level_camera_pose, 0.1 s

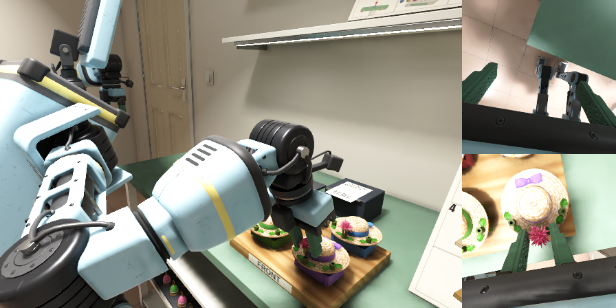R 135 303 415, 31 93 18, 60 -4 -80, 29. L -453 202 1071, 0 100 0, 73 0 -69, 110. Base. Camera 407, 0 31 95, 100 0 0
R534576354531593518560496420029 L387550518500600500573500431110 B500500500

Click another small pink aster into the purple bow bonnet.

R534578354531593519560496420000
